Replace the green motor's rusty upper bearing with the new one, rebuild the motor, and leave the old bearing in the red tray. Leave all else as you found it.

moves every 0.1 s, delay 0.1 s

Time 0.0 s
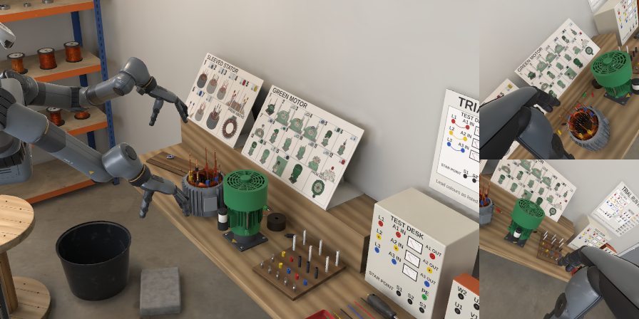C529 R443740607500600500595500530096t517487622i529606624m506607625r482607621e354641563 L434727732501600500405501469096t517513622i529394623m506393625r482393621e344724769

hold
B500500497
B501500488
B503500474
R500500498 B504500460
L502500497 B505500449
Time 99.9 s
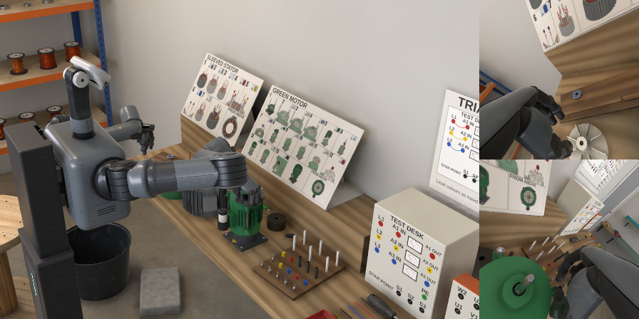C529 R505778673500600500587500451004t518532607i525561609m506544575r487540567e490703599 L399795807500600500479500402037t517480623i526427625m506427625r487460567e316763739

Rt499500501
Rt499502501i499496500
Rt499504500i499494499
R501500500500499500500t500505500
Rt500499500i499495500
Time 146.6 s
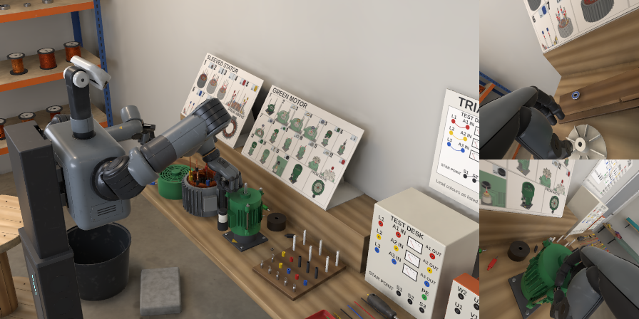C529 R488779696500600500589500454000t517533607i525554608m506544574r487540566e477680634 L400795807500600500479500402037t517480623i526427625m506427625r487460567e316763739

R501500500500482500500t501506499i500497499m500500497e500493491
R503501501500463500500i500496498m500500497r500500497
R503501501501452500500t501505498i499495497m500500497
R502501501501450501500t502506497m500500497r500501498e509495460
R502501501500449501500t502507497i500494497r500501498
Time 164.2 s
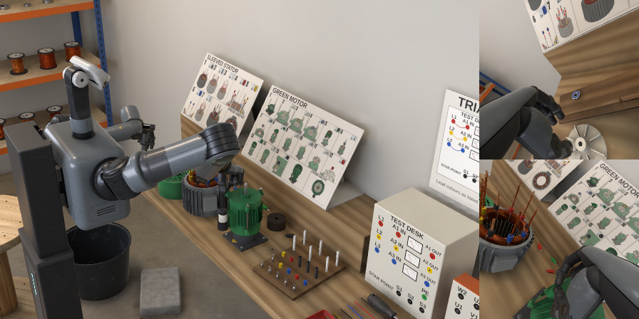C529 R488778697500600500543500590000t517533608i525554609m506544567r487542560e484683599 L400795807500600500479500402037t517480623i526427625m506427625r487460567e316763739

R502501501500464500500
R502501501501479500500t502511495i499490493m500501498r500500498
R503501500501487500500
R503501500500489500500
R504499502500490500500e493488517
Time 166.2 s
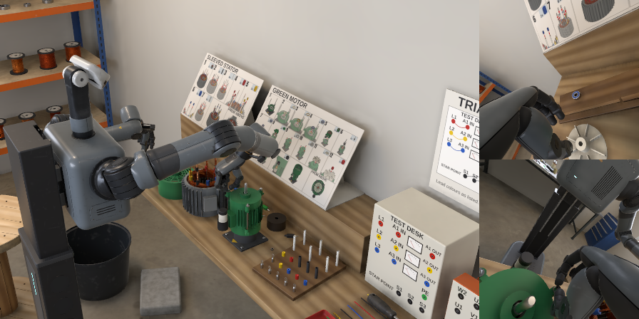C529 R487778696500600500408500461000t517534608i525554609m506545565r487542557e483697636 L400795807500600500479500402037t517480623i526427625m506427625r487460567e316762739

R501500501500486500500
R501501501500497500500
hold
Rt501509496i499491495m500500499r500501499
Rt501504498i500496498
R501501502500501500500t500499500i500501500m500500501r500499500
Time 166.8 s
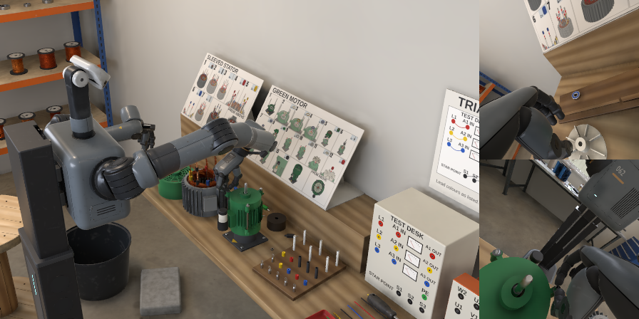C529 R487778696500600500414500450000t517534608i525554609m506545564r486543556e482697638 L400795807500600500479500402037t517480623i526427625m506427625r487460567e316762739

R501501502500502500500m500500501r500499501
Rt500497500i500502500
R501500501500502500500t500496500i500502500
R500500500500503500500i500503500
R500500500500519500500t500499500i500503500
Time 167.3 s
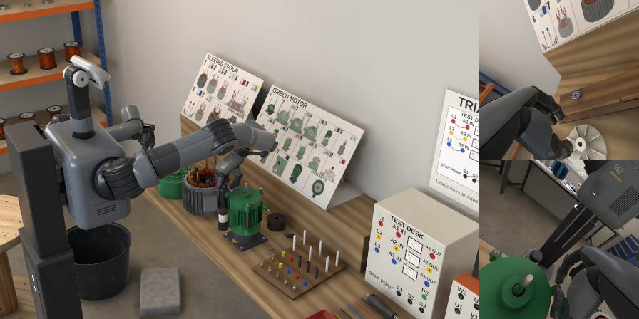C529 R487778697500600500412500453004t517531607i525557609m506545565r487542557e482697638 L400795807500600500479500402037t517480623i526427625m506427625r487460567e316762739

R500500501500539500500i500503500m500500501r500500501
R502500501500551500500t500501500i500503500m500499505r500499505e512492463
R502500500500553500500m500499507r500498506
R502499500500553500500m500499507r500498506
R501499501501554500500t500501500m500500505r500499505e503483456
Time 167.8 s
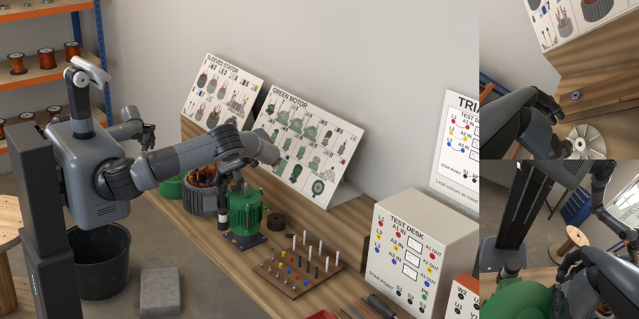C529 R488779697500600499404500527005t517531607i525561609m506544570r487540562e486695624 L400795807500600500479500402037t517480623i526427625m506427625r487460567e316763739

R501499501501554500500r500500503
R502499500500554500500m500500502
R502499499500554500500
R501500499500553499500r500500501
R501499499501539499500
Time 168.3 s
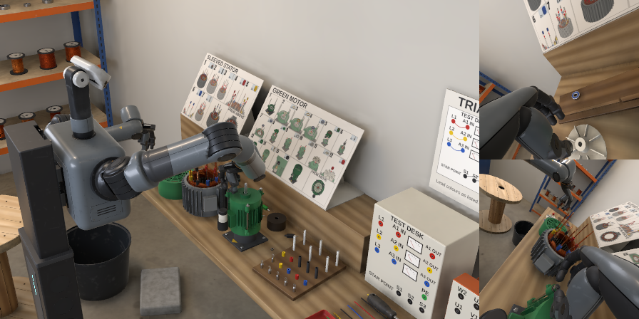C529 R489779697500600499479501598004t517532607i525561609m506544575r487540566e483681604 L400795807500600500479500402037t517480623i526427625m506427625r487460567e316763739

R501499500501523499500
R501500500500512500500
R500501500500509500500
R500500500500509500500
R499500499500509500500
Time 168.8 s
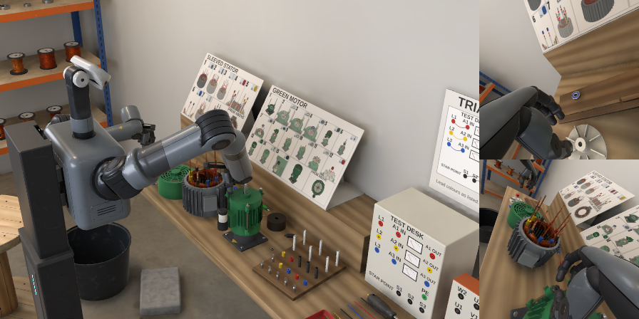C529 R489778698500600500508500600004t517532607i525561609m506544575r487540567e480675606 L400795807500600500479500402037t517480623i526427625m506427625r487460567e316763739

R500500500500509500500
R500499502501509500500
R500497504502509499500e497496501
R500500500500509499500e499499497
R500502496498509500500t501503499e501501497
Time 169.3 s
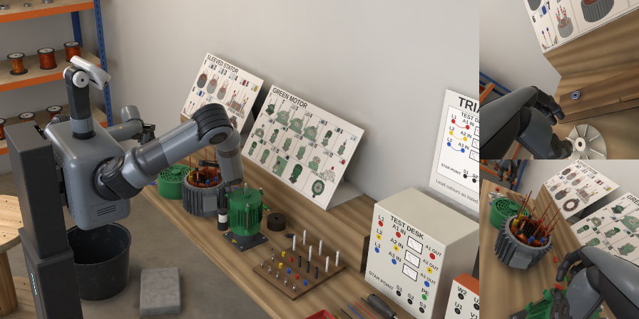C529 R489778698500600502524499597006t516530608i525561609m506544575r487540567e478672607 L400795807500600500479500402037t517480623i526427625m506427625r487460567e316763739

R500502498498518500500e503504496
R501501500500535500500t501501500e509514494
R500501498500548500500e514525498
R499500498499553499500e512521513
R499501498499554499500
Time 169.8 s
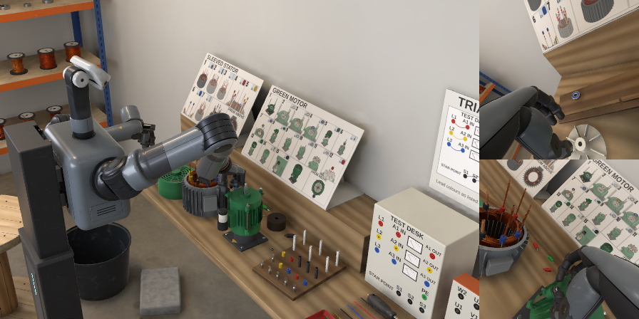C529 R489778697499600500573501569005t517531608i525561609m506544575r487540567e482678605 L400795807500600500479500402037t517480623i526427625m506427625r487460567e316763739

R498500500500553499500e496501543
R498500500500554499500
R499499500499554499500e491504546
R499499500499555499500
R499499501499554499500t501502499e491510539
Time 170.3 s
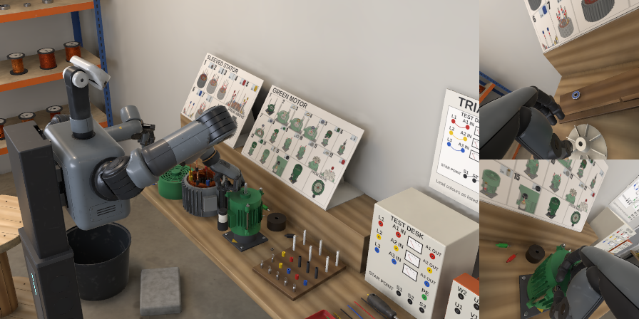C529 R489778696499600500594501467005t517531608i525561609m506544575r487540567e480682629 L400795807500600500479500402037t517480623i526427625m506427625r487460567e316763739

R498500501499549499500e489508534
R498499501500542499500
R499499501500536499500e490504521
R499501499499535500500e467481535
R500500499499539500500e443469549
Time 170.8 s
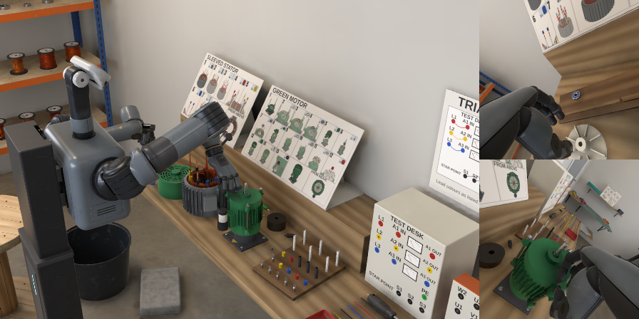C529 R487779695499600499545500411004t518532607i525561609m506544575r487540567e471682644 L400795807500600500479500402037t517480623i526427625m506427625r487460567e316763739

R501498501500542499500t500500501e440481549
R501498503500530499500e461496531
hold
R503500498500502500500
hold
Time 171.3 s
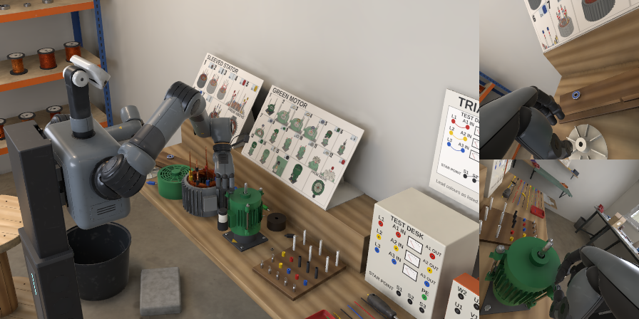C529 R487778696500600500505500400004t517532608i525561609m506544575r487540567e455677658 L400795807500600500479500402037t517480623i526427625m506427625r487460567e316762739

Ri500498500
R499500501i500495500
R500501500500499500500
R501501500500498500500i500495500
Ri500495500
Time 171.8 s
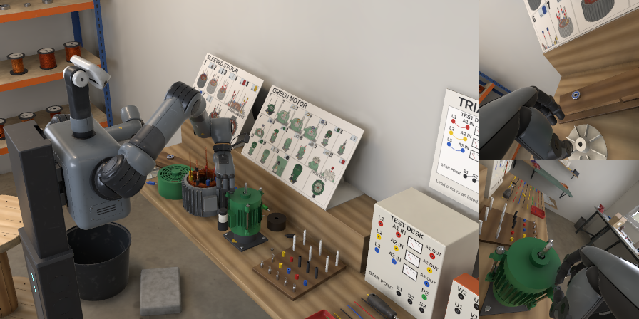C529 R488778696500600500506499400002t517532608i525556609m506544575r487540567e455677658 L400795807500600500479500402037t517480623i526427625m506427625r487460567e316762739

R499499500501498500500i500495500
Rt500501499i500500499e504499496
R500500500500498500500t500504498i500498498m500500499r500500499
R501501500500497500500t501505498i500496497m500500497r500500497
R501501499500481500500e504494493
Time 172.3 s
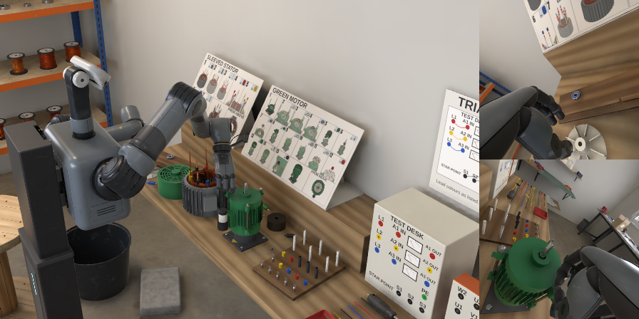C529 R488778696500600500510500400000t517533607i525554609m506544574r487540566e456677657 L400795807500600500479500402037t517480623i526427625m506427625r487460567e316763739

R501501499500461500500t501505499i500495498m500500497r500500497
R502501499500450501500t501506498i500495497m500500497r500500497
R503501499500447501500t501507498i500494497m500500497r500500497
R503501499500447500500i499493496m500500497r500500497
R504502499500446500500t502508497m500500497r500500497e488474483
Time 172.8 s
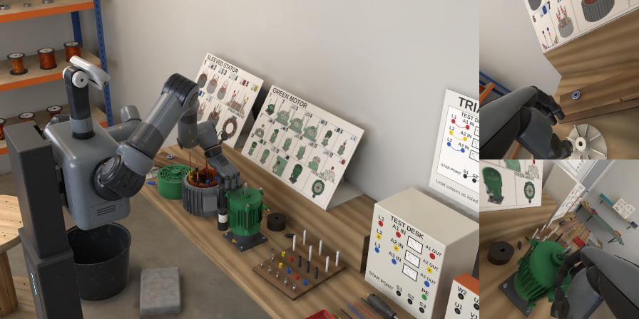C529 R488778696500600500582500442000t517533607i525553609m506544569r487540561e453666649 L400795807500600500479500402037t517480623i526427625m506427625r487460567e316763739

R504502500500447500500m500500497
R504502500500448500500m500500497r500501498
R503502500500451501500e512489471
R502502500500451501500m500501498r500501498e540501453
R502502500500452502500e558515438
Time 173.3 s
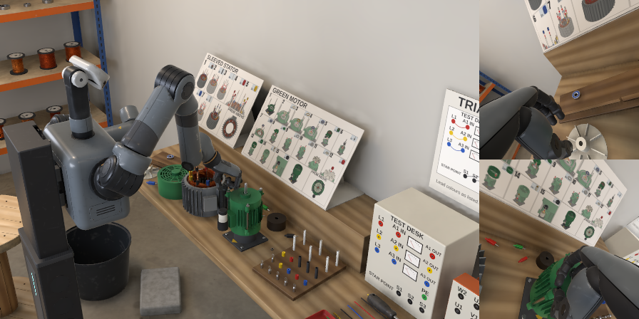C529 R489778697501600500595500532000t517532607i524553609m506544565r487541558e458658635 L400795807500600500479500402037t517480623i526427625m506427625r487460567e316763739

R502502500500450502500e556526433
R502502500501447501500m500500499r500501499e546533436
R502501501501446500500
R502501501501447500500
R502501501501446500500
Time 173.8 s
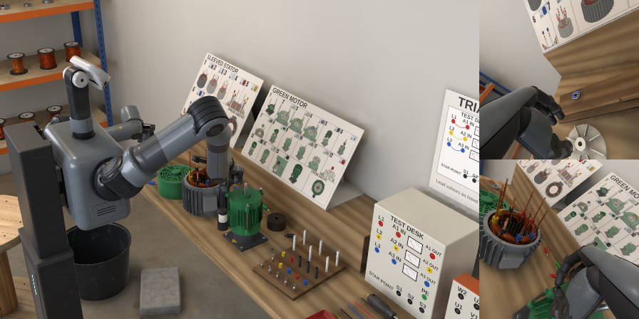C529 R488778697500600500528500596000t517533607i524553609m506545564r486542556e477671608 L400795807500600500479500402037t517480623i526427625m506427625r487460567e316763739

R502501501501446501500
R501501502501446501500e514524505
R500501502500446501500e518533509
R500501501500446500500e519541512
R501501500500446500500e514538522
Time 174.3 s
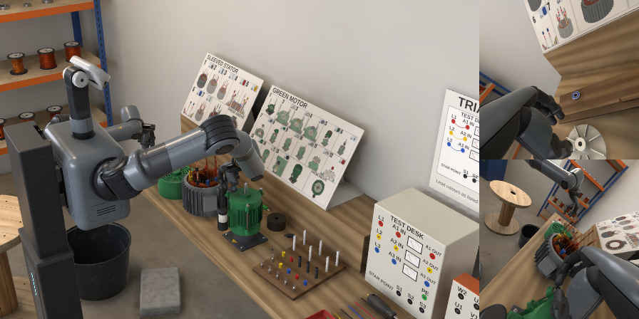C529 R488778698500600500435500576000t517533608i524553609m506545564r486542556e485685610 L400795807500600500479500402037t517480623i526427625m506427625r487460567e316762739

R500501500500446501500
R500501500500447501500
R500501500500446500500
R500501499500446500500
R500501499500446500500
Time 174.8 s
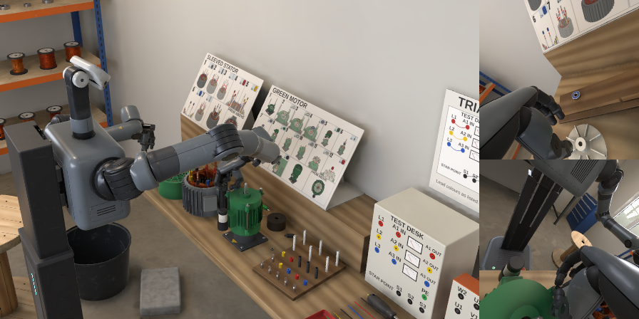C529 R487778697500600501401500487000t517534607i525554609m506545564r486542556e485696630 L400795807500600500479500402037t517480623i526427625m506427625r487460567e316763739

R500501500499456500500e486504534
R501501500499477500500
hold
R501501501
hold
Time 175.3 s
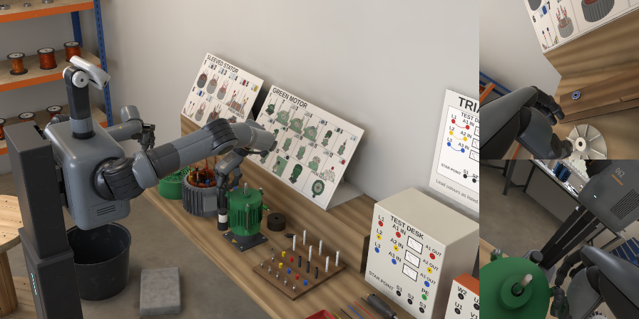C529 R487778696499600500414499449000t517534607i525554609m506545564r486542556e482697638 L400795807500600500479500402037t517480623i526427625m506427625r487460567e316763739

R501500501
R501499501
R501497501t501506497r500501500
R501496500
R501495500
R500494500t501504499i500495497
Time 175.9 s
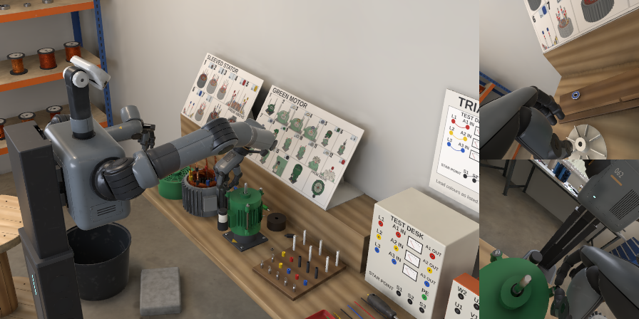C529 R487777697500600500414500449000t517534607i525554609m506545564r486543556e481697638 L400795807500600500479500402037t517480623i526427625m506427625r487460567e316763739

R500493500t501502499i500497497m500500501r500499501
R500492500m500500502r500499502
R500494500i500497498m500500503
R500497500r500499502
hold
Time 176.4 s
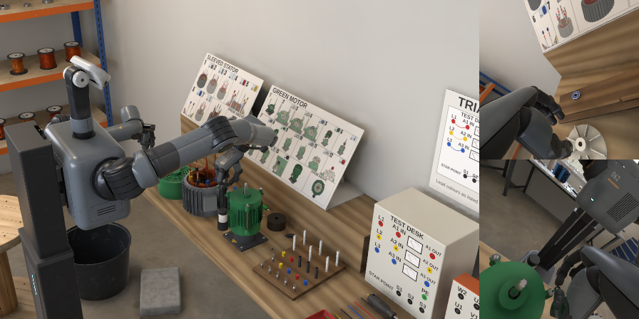C529 R487773697500600500414500449000t517533608i525553608m506545565r487542558e481695638 L400795807500600500479500402037t517480623i526427625m506427625r487460567e316763739

hold
hold
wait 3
R499500499
hold
hold
